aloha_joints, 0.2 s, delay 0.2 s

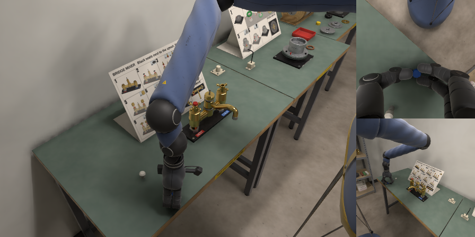R joints 80 12 -116 105 -64 -17 70, 567 62 4, 0 1 -100, -36 93 1, 8, tips 0 -17 158, 15 13 159, -15 13 159. Torso joints 902. Camera 313 507 844, 34 -64 -69, -88 -47 0
[1.398, 0.214, -2.032, 1.837, -1.125, -0.294, 1.224, 0.05, 0.000, -0.017, 0.158, 0.015, 0.013, 0.159, -0.015, 0.013, 0.159, 0.902]

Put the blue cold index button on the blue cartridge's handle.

[1.443, 0.234, -2.017, 1.898, -1.150, -0.272, 1.262, 0.00, 0.000, -0.013, 0.156, 0.015, 0.009, 0.158, -0.015, 0.010, 0.159, 0.902]
